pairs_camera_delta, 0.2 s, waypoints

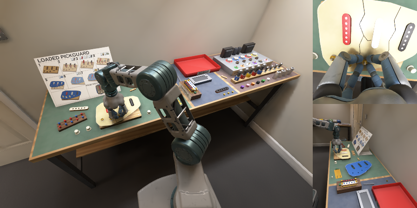R -219 57 778, 0 69 73, 96 21 -20, 20, tips 0 -19 157, 19 0 157, 0 20 157, -19 0 157. Base. Head -13 47. Camera 647, 0 -69 -73

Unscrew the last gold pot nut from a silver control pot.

position x=+0 y=+2 z=+2 rotation rx=+0.0 ry=+0.4 rz=+0.3 grip=+2 thumb thumb_x=+0 thumb_y=-1 thumb_z=+1 index index_x=+1 index_y=+0 index_z=+1 middle middle_x=+0 middle_y=+1 middle_z=+0 ring ring_x=+0 ring_y=+0 ring_z=+0
